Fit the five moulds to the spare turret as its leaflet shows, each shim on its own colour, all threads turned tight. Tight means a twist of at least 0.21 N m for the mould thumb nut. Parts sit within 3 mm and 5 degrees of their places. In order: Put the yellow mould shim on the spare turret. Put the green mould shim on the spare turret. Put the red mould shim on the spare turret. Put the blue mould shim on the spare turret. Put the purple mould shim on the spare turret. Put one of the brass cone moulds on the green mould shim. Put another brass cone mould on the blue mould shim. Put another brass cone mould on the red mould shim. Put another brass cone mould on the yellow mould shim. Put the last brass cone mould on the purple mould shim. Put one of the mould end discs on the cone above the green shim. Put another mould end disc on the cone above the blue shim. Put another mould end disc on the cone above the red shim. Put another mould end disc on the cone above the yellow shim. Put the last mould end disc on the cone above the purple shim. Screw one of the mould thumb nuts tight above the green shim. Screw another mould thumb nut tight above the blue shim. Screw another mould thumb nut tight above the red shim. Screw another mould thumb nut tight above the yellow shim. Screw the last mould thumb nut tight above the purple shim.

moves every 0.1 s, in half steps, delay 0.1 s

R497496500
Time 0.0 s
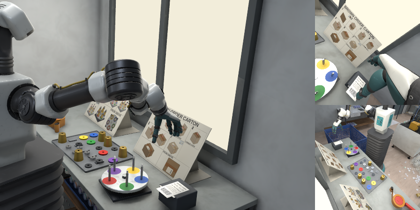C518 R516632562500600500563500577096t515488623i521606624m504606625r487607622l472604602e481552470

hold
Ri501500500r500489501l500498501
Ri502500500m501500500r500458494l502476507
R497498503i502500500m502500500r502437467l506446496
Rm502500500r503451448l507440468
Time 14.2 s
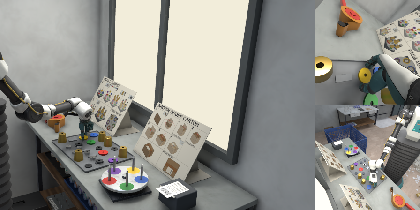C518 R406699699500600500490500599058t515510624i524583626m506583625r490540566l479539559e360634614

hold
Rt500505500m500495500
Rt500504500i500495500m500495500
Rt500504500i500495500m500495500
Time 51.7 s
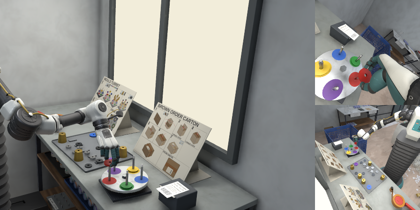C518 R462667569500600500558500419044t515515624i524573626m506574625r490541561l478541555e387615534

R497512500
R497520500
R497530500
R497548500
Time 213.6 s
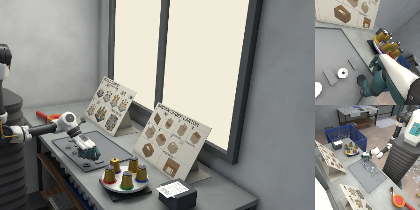C518 R430695619507600497591492458028t516517607i516577607m506544574r490540566l478539560e339649583

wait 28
B500500501
R498496496500502500500 B500500503
R499496489 B500500507
R499498480500504500500 B500500511
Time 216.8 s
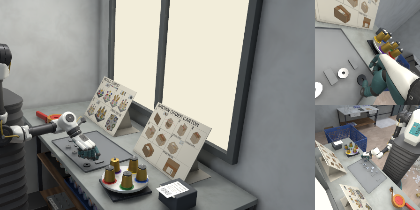C518 R430695619507600497590493458028t516517607i516577607m506544574r490540566l478539560e339649583

R500498473500506500500 B500500514
R500498470500508500500 B500500516
R500498467500508500500 B500500519
R500498465500510500500 B500500521
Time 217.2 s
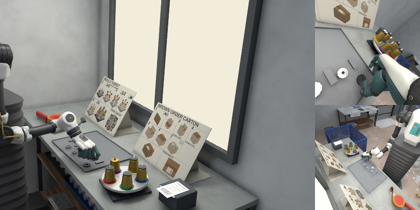C518 R430695619507600497590493458028t516517607i516577607m506544574r490540566l478539560e341649580

R499498459499510501500 B500500522
R499496459499510501500 B500500522
R499496459500510500500 B500500523
R499498462500510500500 B500500522
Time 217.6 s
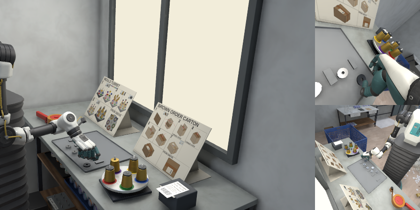C518 R430695619506600497590493458028t516517607i516577607m506544574r490540566l478539560e345648576

R500498465500508500500 B500500520
R500498467499508499500 B500500518
R498498472499508499500 B500500515
R500496479 B500500513
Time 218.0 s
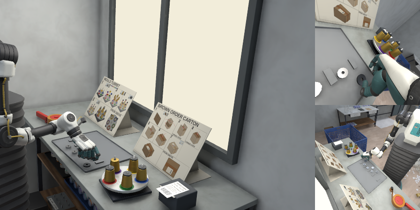C518 R430695619506600497590493458028t516517607i516577607m506544574r490540566l478539560e349647572

R499498486500504500500 B500500509
R500498492 B500500505
hold
hold
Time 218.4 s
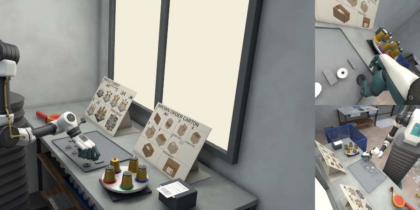C518 R430695619507600497590493458028t516517607i516577607m506544574r490540566l478539560e351646570

hold
R488496505503508508500
R479494508506514514500
R481494510505514512500
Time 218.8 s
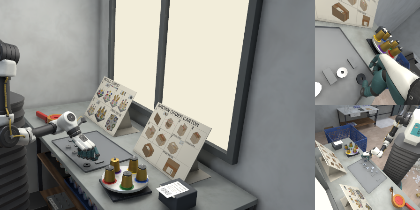C518 R428695619502600499588498453028t516517607i516577607m506544574r490540566l478539560e351646571

hold
hold
hold
R500510500
R501522501
